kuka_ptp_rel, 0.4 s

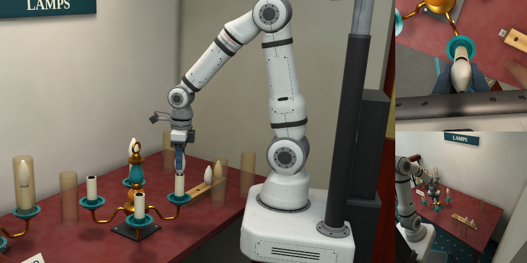R joints 9 6 135 -1 39 168, 396 -54 232, -1 -1 -100, 7 -100 1, 32. Torso joints 517. Camera 92 1384 809, 16 -94 -30, -98 -18 4

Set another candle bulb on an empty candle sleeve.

PTP_REL {A1 0.36, A2 -0.09, A3 0.09, A4 0.63, A5 -0.14, A6 -36.48}
GRIP(45.0)
